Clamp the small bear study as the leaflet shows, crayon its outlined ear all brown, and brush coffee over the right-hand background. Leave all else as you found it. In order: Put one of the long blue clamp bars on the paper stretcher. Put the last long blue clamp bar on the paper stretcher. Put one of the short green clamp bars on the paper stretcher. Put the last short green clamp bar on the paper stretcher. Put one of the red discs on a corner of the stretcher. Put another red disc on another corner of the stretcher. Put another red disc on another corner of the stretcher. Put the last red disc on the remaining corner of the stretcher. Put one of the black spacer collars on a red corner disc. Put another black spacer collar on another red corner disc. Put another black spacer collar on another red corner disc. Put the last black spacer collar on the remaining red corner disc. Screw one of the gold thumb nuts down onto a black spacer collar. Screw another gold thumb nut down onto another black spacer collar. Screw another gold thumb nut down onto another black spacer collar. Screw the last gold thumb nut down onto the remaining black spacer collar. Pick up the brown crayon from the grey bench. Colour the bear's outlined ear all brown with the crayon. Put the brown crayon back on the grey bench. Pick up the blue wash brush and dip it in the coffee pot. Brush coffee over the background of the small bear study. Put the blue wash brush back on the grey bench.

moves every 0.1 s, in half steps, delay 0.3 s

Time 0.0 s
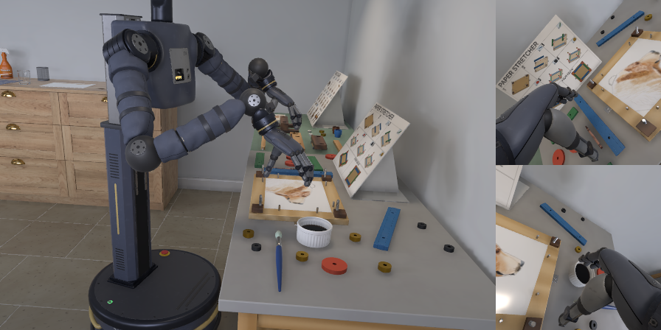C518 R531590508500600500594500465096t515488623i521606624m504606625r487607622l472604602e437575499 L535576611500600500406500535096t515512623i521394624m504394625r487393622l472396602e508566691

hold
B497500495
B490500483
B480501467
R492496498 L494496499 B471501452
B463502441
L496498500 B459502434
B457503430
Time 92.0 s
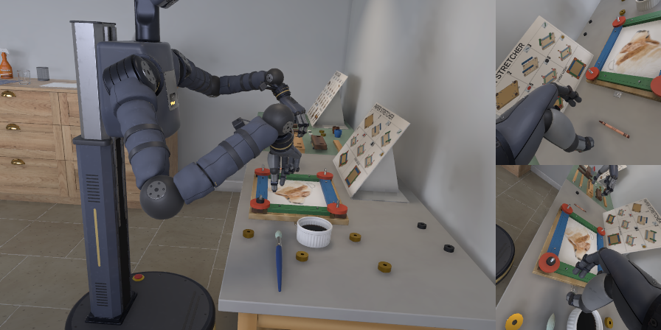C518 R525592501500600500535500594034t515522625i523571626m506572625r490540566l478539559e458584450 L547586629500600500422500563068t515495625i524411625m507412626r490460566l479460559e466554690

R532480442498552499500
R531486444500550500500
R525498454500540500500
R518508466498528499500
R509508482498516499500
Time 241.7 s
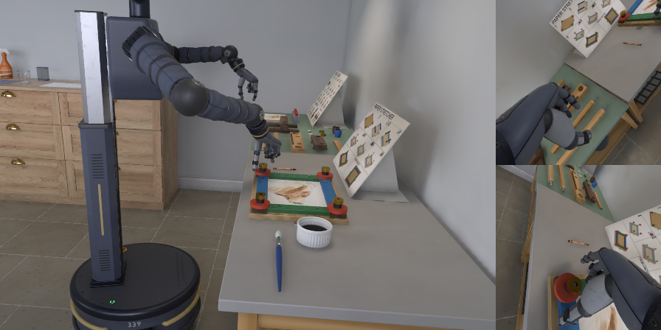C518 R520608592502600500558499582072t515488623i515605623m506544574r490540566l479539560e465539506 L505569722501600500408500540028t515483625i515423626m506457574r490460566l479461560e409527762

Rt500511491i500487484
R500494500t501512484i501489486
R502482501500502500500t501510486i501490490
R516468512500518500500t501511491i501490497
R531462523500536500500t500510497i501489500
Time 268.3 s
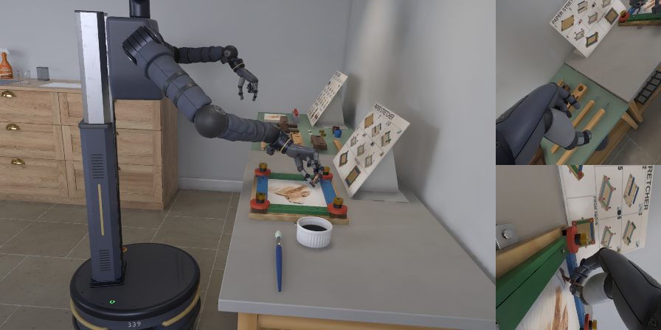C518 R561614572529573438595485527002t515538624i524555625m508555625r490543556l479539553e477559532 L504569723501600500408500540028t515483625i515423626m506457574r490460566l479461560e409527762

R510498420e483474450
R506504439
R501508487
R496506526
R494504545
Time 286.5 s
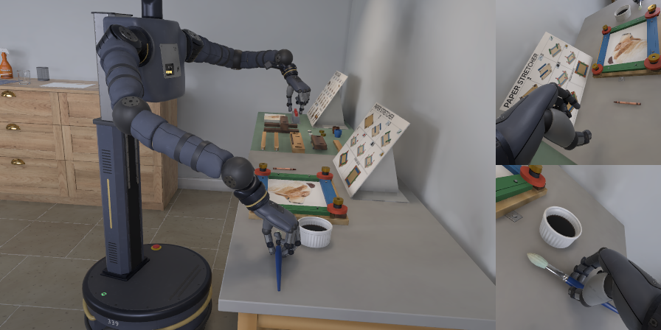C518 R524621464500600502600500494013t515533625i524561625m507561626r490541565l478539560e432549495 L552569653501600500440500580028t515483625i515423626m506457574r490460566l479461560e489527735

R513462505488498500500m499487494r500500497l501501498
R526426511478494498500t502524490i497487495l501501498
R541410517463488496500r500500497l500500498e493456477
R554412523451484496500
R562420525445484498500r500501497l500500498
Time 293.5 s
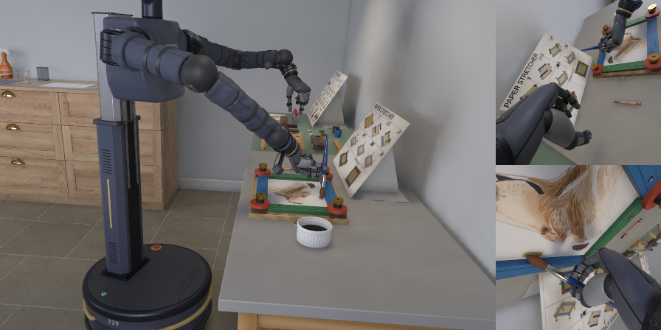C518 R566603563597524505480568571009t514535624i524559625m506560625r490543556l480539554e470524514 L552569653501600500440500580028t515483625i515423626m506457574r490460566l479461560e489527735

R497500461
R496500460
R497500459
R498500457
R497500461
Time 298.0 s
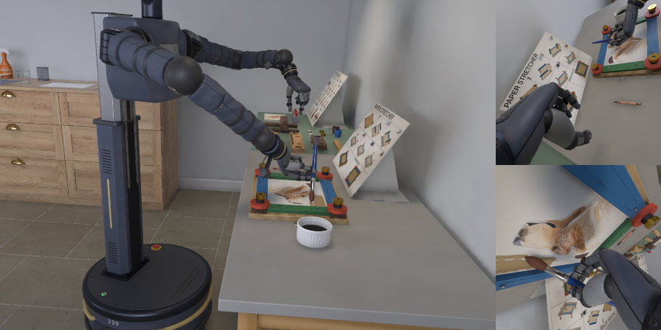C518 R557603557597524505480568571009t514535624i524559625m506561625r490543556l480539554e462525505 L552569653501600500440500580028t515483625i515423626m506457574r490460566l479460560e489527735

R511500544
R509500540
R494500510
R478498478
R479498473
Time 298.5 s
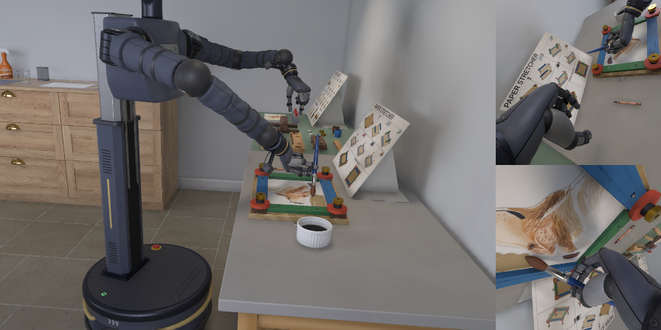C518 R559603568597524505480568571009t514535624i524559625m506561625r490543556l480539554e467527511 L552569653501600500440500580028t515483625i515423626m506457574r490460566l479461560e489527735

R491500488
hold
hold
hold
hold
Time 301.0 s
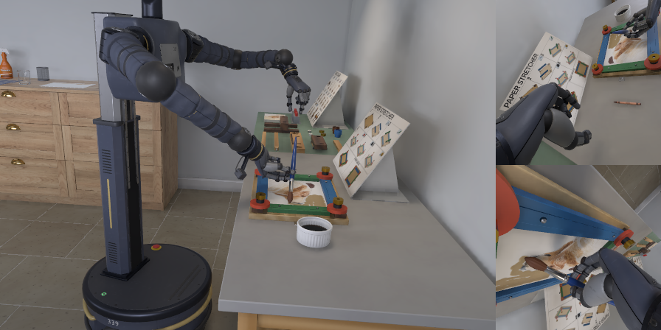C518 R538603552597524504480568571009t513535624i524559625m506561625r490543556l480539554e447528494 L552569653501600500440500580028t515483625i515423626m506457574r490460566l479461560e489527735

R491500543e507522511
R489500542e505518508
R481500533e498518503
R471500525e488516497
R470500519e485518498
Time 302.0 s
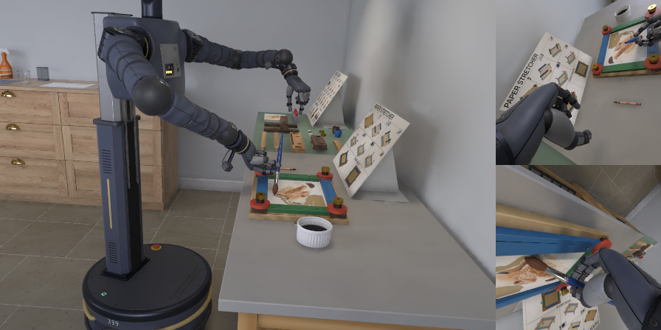C518 R528603569597523504480568571009t514535624i524559625m506561625r490543556l480539554e445537495 L552569653501600500440500580028t515483625i515423626m506457574r490460566l479461560e489527735

R498500457
R498500457
R497500461
R497500461
R497500461
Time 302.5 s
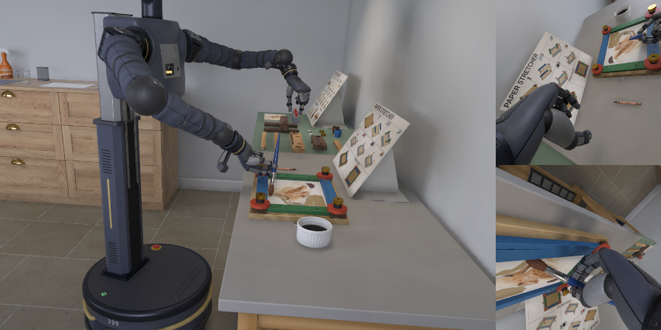C518 R525603565597523505480568571009t513535624i524559625m506561625r490543556l480539554e441537493 L552569653501600500440500580028t515483625i515423626m506457574r490460566l479460560e489527735

R499500460
R497500461
R497500461
R496500460
R496500460
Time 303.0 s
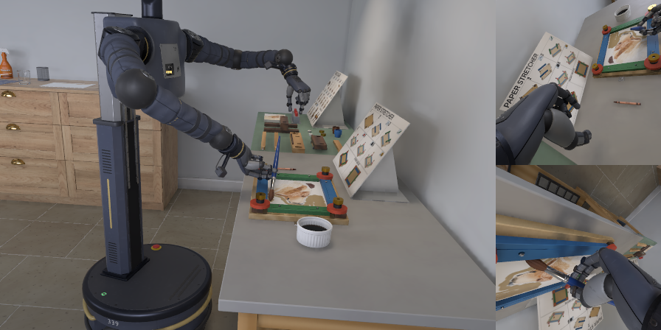C518 R525603554597524505480568571009t513535624i524559625m506561625r490543556l480539554e436532490 L552569653501600500440500580028t515483625i515423626m506457574r490460566l479461560e489527735

R511500474
R523500493
R520500517
R507500535
R501500540
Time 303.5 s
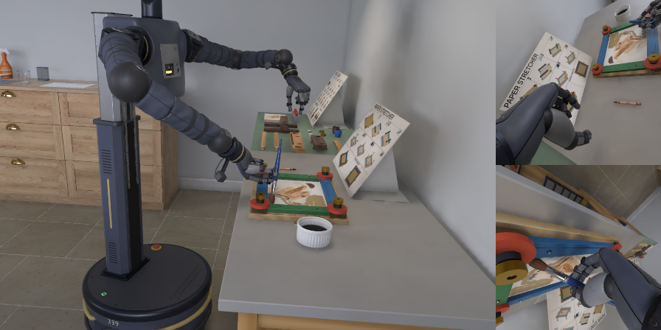C518 R525603546597523505480568571009t513535624i524559625m506561625r490543556l480539554e433528487 L552569653501600500440500580028t515483625i515423626m506457574r490460566l479461560e489527735

R501500540
R503500539
R504500537
R503500539
R503500539
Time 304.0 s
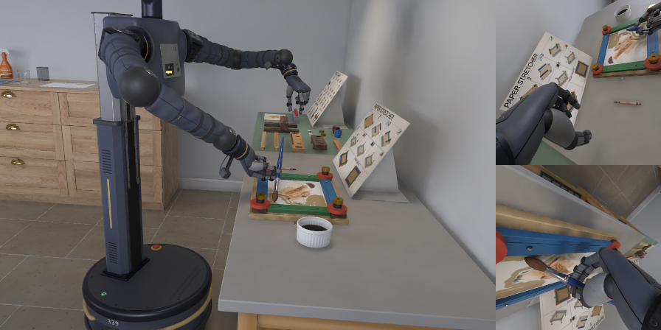C518 R528604555597524504480568571009t513535624i524559625m506561625r490543556l480539554e438531490 L552569653501600500440500580028t515483625i515423626m506457574r490460566l479460560e489527735

R501498540
R501500538
R511500513
R522500487
R517500482
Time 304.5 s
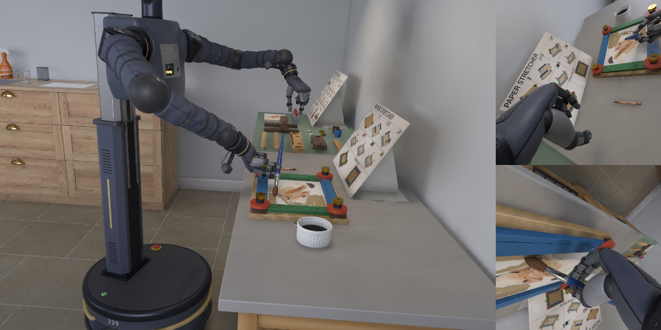C518 R528603565597524505480568571009t513535624i524559625m506561625r490543556l480539554e443535494 L552569653501600500440500580028t515483625i515423626m506457574r490460566l479460560e489527735

hold
hold
hold
R499500483
R497500466
R495500457
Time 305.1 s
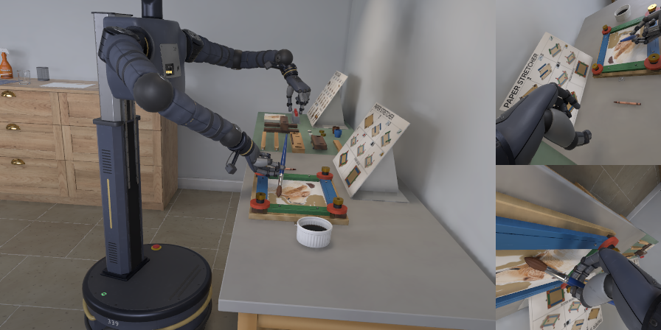C518 R532604564597524505480568571009t513535624i524559625m506561625r490543556l480539554e445535495 L552569653501600500440500580028t515483625i515423626m506457574r490460566l479461560e489527735

R495500457
R495500457
R497500459
R496500456
R496500456
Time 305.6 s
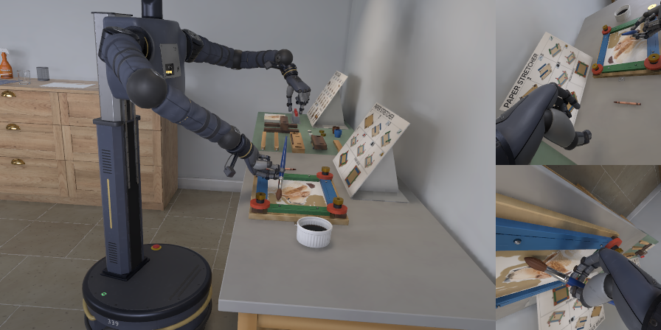C518 R531604556597524505480568571009t513535624i524559625m506561625r490543556l480539554e441532492 L552569653501600500440500580028t515483625i515423626m506457574r490460566l479460560e489527735

R510498471
R523500493
R519500518
R507500535
R501500540
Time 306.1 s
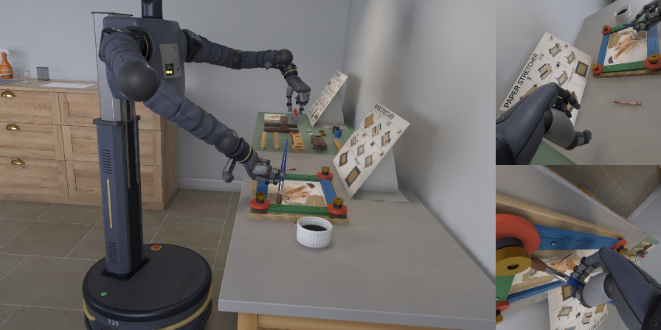C518 R531604545597524505480568571009t513535624i524559625m506561625r490543556l480539554e438527489 L552569653501600500440500580028t515483625i515423626m506457574r490460566l479460560e489527735

R500500539
R499500541
R503500539
R505500515
R508500486
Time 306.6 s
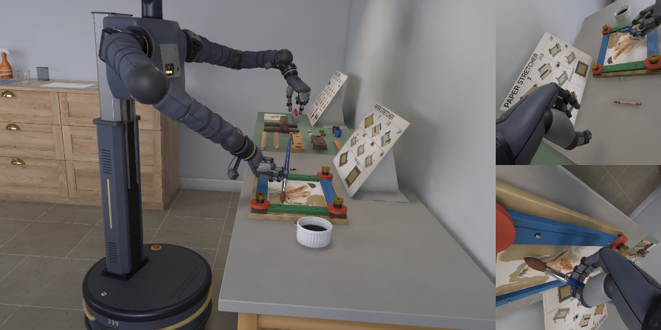C518 R533604553597524505480568571009t513535624i524559625m506561625r490543556l480539554e443530492 L552569653501600500440500580028t515483625i515423626m506457574r490460566l479461560e489527735

R510500471
R508500470
R505500468
R507500469
R518500478
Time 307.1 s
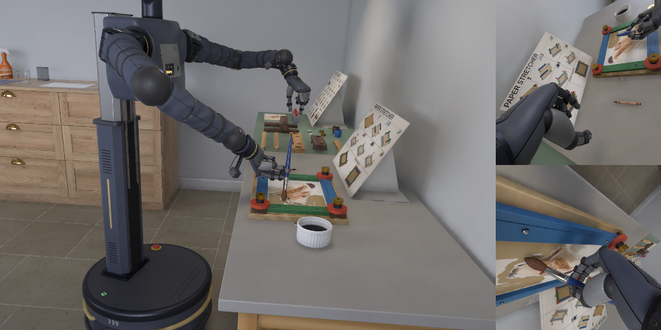C518 R535604555597523505480568571009t513535624i524559625m506561625r490543556l480539554e444530493 L552569653501600500440500580028t515483625i515423626m506457574r490460566l479461560e489527735

R535498488
R544500493
R544500493
R540500496
R539500497
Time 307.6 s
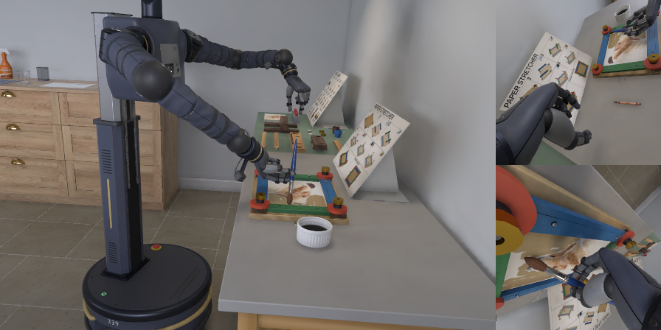C518 R540604549597523505480568571009t513535624i524559625m506561625r490543556l480539554e446527493 L552569653501600500440500580028t515483625i515423626m506457574r490460566l479461560e489527735

R540500499
R539500497
R526500488
R508500479
R483500485
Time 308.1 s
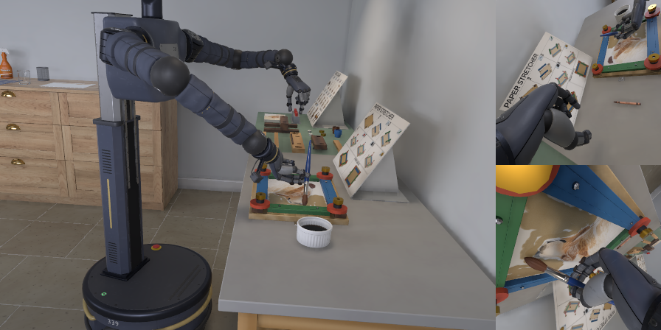C518 R551604548597523505480568571009t513535624i524559625m506561625r490543556l480539554e455525499 L552569653501600500440500580028t515483625i515423626m506457574r490460566l479460560e489527735

R465500496
R459500503
R460500504
R463500504
R463500504
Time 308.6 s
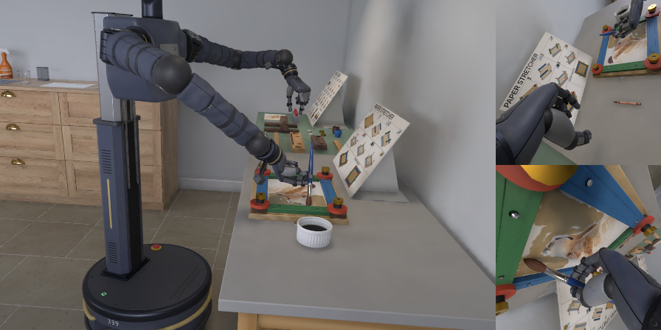C518 R551604545597524505480568571009t513535624i524558625m506561625r490543556l480539554e455524499 L552569653501600500440500580028t515483625i515423626m506457574r490460566l479460560e489527735

R461500503
R461500503
R461500503
R466496503
R480474502
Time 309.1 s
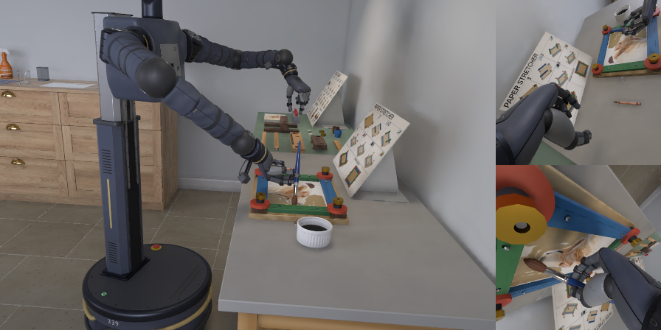C518 R540604546597524504480568571009t513535624i524558625m506561625r490543556l480539554e446526493 L552569653501600500440500580028t515483625i515423626m506457574r490460566l479461560e489527735

R493452500
R500436500
R502434501
R502442501
R500454500
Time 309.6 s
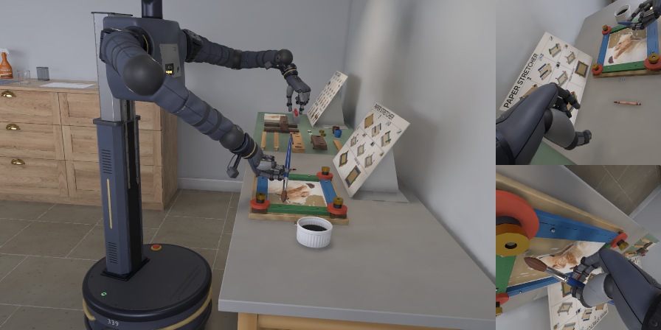C518 R533599546597523505480568571009t513535624i524559625m506561625r490543556l480539554e441523490 L552569653501600500440500580028t515483625i515423626m506457574r490460566l479460560e489527735

R500474500
hold
R500500500
hold
R501498498502502501500
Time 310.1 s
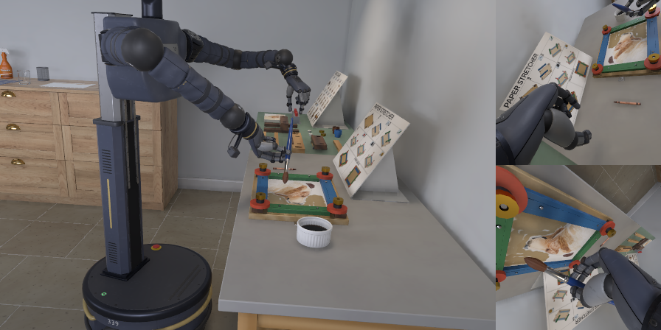C518 R533585546597523505480568571009t513535624i524559625m506561625r490543556l480539554e441510489 L552569653501600500440500580028t515483625i515423626m506457574r490460566l479461560e489527735

R507494481510512503500
R512490461519526507500
R514496445527534509500
R516502438531540511500
R516506435532542512500
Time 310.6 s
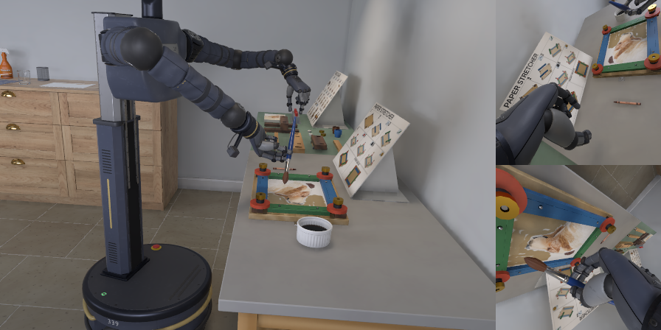C518 R535584543597525500484564575009t513535624i524559625m506561625r490543556l480539554e440510489 L552569653501600500440500580028t515483625i515423626m506457574r490460566l479460560e489527735

R514510438535542512500
R511510439533542511500
R509512438532544512500
R509512438532542512500
R506514439533542511500e488522497
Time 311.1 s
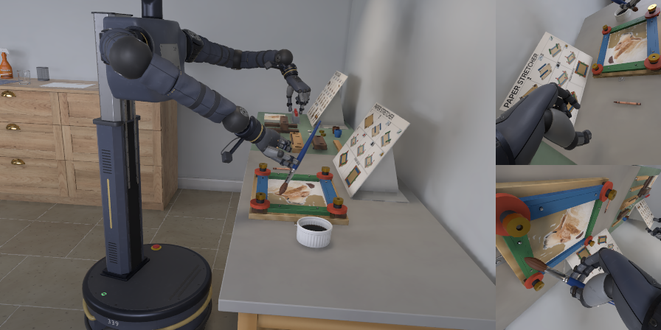C518 R538586526588540474510538592009t513535624i524559625m506561625r490543556l480539554e435514486 L552569653501600500440500580028t515483625i515423626m506457574r490460566l479461560e489527735

R505514440533542511500e483526497
R503514441532542512500
R500514442532542512500
R497516442532542512500
R495518441532542512500
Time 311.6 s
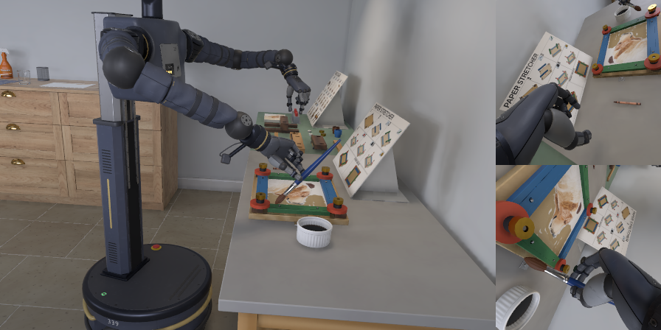C518 R540591509568560458544512589009t513535624i524559625m506561625r490543556l480539554e431520485 L552569653501600500440500580028t515483625i515423626m506457574r490460566l479460560e489527735

R494520443532542512500
R492520444532544512500
R490520443533544511500
R487522443533542511500
R484524444532542512500
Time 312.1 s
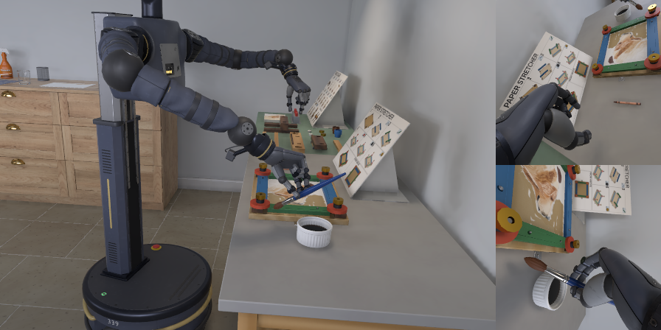C518 R538597493542580458575495566009t513535624i524558625m506561625r490543556l480539554e430522485 L552569653501600500440500580028t515483625i515423626m506457574r490460566l479460560e489527735

R482526445532542512500
R480528444532542512500e505506503
R479530446532542512500e507510504
R476532446532542512500e509518505
R472542449532542512500
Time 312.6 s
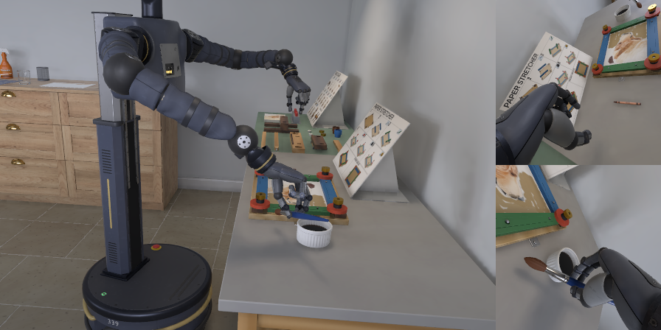C518 R532604478518595474595490528009t513535624i524558625m506561625r490543556l480539554e431524486 L552569653501600500440500580028t515483625i515423626m506457574r490460566l479460560e489527735

R473548451529538510500
R478552466521528508500
R488548481511516504500
R495530492503506502500
R498510496
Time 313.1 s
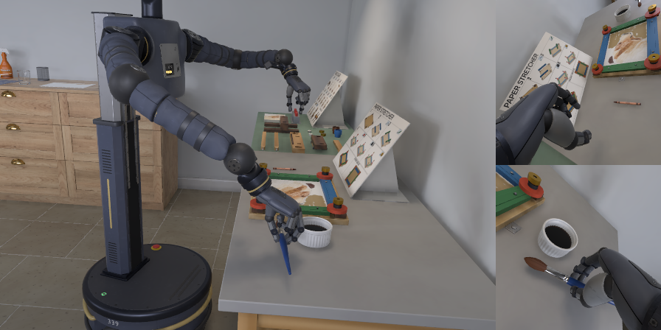C518 R525615466502600499599498489009t513535624i524558625m506561625r490543556l480539554e433530488 L552569653501600500440500580028t515483625i515423626m506457574r490460566l479460560e489527735

hold
hold
R502498501t502513496i499494498m500493497l500500501
R502496501t500501500i500499500m500499500l500500501
R500498500t500499500i500502500m500501500l501500500
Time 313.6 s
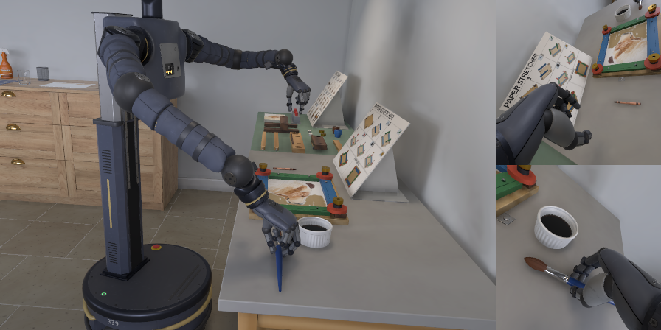C518 R524621464500600503599500485009t513535624i524558625m506561625r490543556l480539554e435535490 L552569653501600500440500580028t515483625i515423626m506457574r490460566l479460560e489527735

R498502499t500498500i500503500m500503500l501500500
R500502500t500497500i500504500m500504500
R502498501t501492500i500508500m500508500r500499502l500500501
R500490500t501484500i500516501m500515500r500496504l500500503
R496476500t501485500i500515501m500513500r500499505
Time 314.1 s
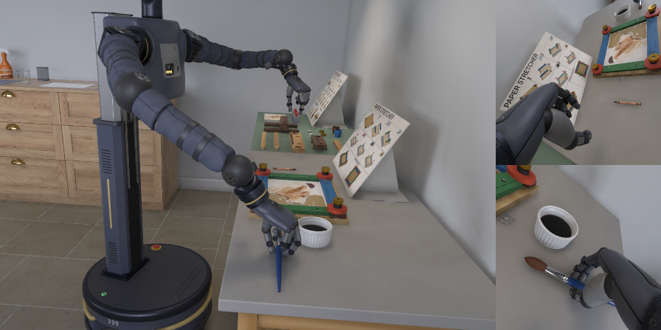C518 R524621464500600502599500485015t513532624i524561625m506563625r490543556l480539554e435535490 L552569653501600500440500580028t515483625i515423626m506457574r490460566l479461560e489527735

R486440496r500499503
R470406492r500501505l500500502e449434468
R455388490497500501500t501498500e431424468
R446388489497500501500e422432475
R451404489r500500502l500501501
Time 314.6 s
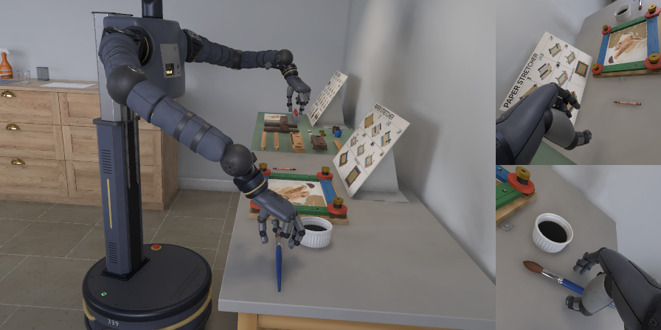C518 R522612464500600502599500485048t514516624i524578626m506579625r490541561l479538557e432530487 L552569653501600500440500580028t515483625i515423626m506457574r490460566l479461560e489527735

R459430490499500502500
R478462494
Rr500499501l500500501
hold
hold
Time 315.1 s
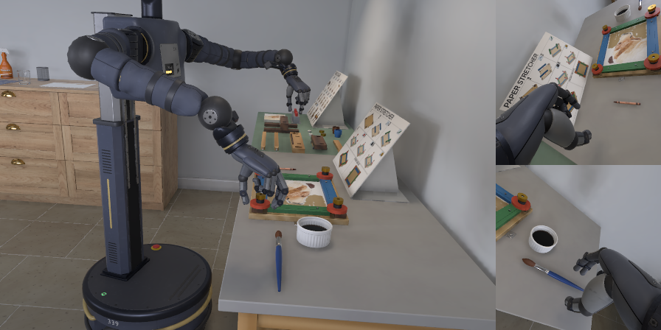C518 R511587461500600500599500484049t515514624i524579626m506579625r490541565l479539559e414515481 L552569653501600500440500580028t515483625i515423626m506457574r490460566l479461560e489527735

hold
hold
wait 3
R500498500
hold
hold
